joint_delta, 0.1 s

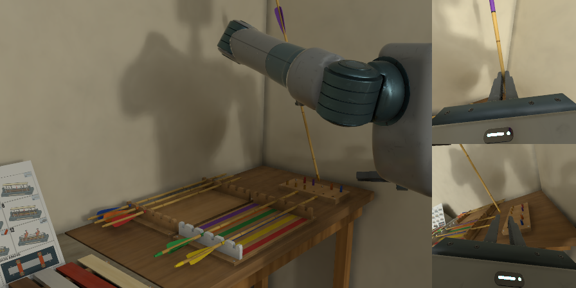R joints -2 14 19 104 87 -61 -36, 602 -276 96, 74 67 -12, 53 -67 -52, 24. L joints 105 8 -117 112 7 -88 -46, 731 -75 402, 98 -17 -4, -16 -95 26, 7. Torso joints 824. Base. Camera -620 803 581, 90 -38 -23, -39 -92 0

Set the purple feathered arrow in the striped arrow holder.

R498503497512499498456500 L469588615558680365590493 B500500500
